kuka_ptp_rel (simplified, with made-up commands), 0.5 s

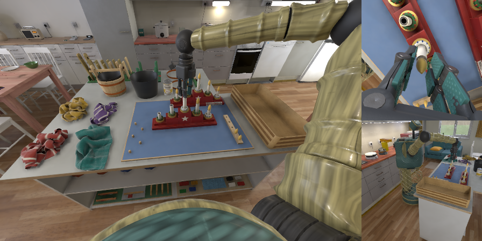R joints 139 46 46 109 -61 -77 -164, 688 -258 235, 1 0 -100, 51 -86 0, 27. Torso joints 559. Base. Head -20 43. Camera 128 -30 593, 69 -25 -68, -34 -94 0

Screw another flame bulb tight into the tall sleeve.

PTP_REL {A1 -0.10, A2 0.19, A3 0.20, A4 0.10, A5 -0.14, A6 -0.13, A7 -2.87}
GRIP(11.2)
